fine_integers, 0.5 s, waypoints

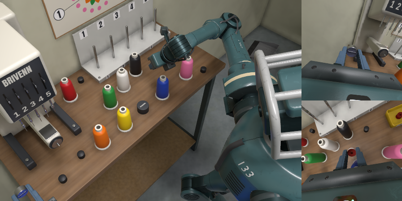R 345 -418 129, 37 -43 -82, -82 -56 -7, 25. L 699 93 143, 72 -70 0, -70 -72 1, 31. Base. Camera 345 351 901, 1 -61 -79, -100 -2 0
34545,-41788,12943,24689,-13417,8166,2455,69855,9294,14299,17695,-7088,17664,3052,0,0,0

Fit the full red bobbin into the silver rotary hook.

45127,-27678,13907,22521,-11177,12330,2168,69815,9295,14313,17669,-7113,17645,1759,-8,12,4
